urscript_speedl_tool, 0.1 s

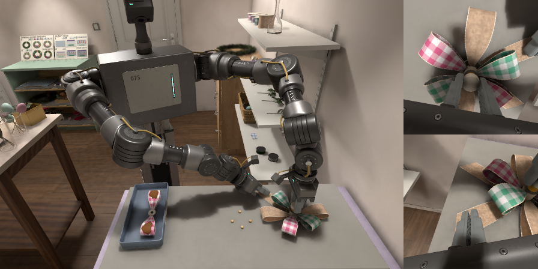R 211 652 631, 77 64 6, 28 -25 -93, 3. L 282 613 529, 0 100 0, 4 0 100, 26. Base. Camera 688, -2 53 85, 100 4 0

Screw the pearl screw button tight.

speedl(in_tool([0.000, 0.000, 0.000, 0.00, 0.00, 0.00]), a=5) # right
rq_move(240) # right
speedl(in_tool([-0.003, -0.001, 0.001, 0.03, -0.01, 2.21]), a=5) # left
rq_move(212) # left
set_base([0.000, 0.000, 0.00])
